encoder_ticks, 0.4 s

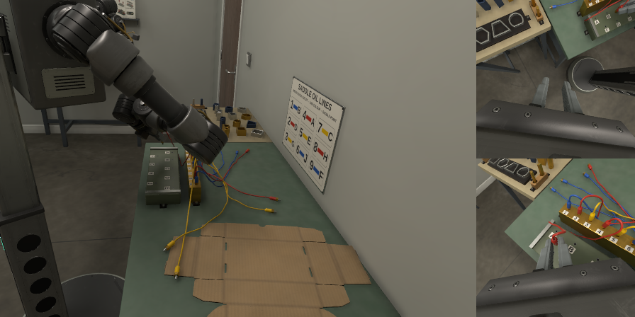R joints 43 27 -95 138 -22 -100 -77, 358 -67 1027, 68 21 -71, 29 -96 0, 11. L joints 115 67 -115 125 -59 11 80, 443 323 1183, 14 -38 -91, -94 -34 -1, 27. Torso joints 922. Base. Camera -186 -1026 1496, 64 63 -44, 73 -68 9
2535,2351,971,3613,1793,911,1175,11,3357,2810,736,3471,1378,2177,2958,27,922,0,0,2048

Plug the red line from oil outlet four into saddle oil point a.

2540,2352,1009,3555,1838,977,1103,0,3357,2810,736,3471,1378,2177,2958,27,922,0,0,2048
